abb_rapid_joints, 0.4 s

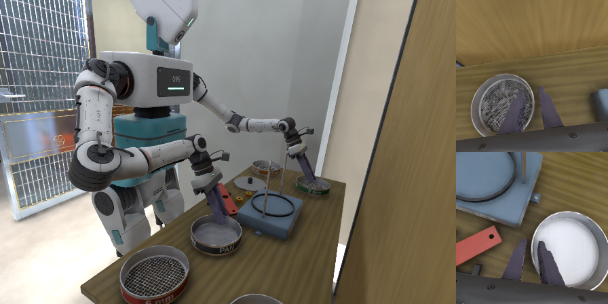R joints 48 40 -82 122 -152 85 78, 419 -124 788, 43 3 -90, 6 -100 0, 24. L joints 44 31 -37 79 -144 69 19, 669 263 841, 56 -7 -83, -11 -99 0, 26. Torso joints 372. Base. Camera 657 -741 1224, -34 89 -30, 92 38 7
T_ROB_R: MoveAbsJ [48.3,39.5,-81.9,122.1,-152.1,84.6,77.7], vmax, fine, tool0;
T_ROB_R: g_MoveTo 23.7;
T_ROB_L: MoveAbsJ [43.5,30.8,-37.0,78.7,-144.2,68.9,18.9], vmax, fine, tool0;
T_ROB_L: g_MoveTo 25.9;
Set_torso [371.8];
Set_base [0.0,0.0,0.0];

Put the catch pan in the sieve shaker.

T_ROB_R: MoveAbsJ [48.7,39.2,-81.6,121.5,-151.6,84.5,77.3], vmax, fine, tool0;
T_ROB_R: g_MoveTo 26.8;
Set_base [0.1,-0.1,0.0];
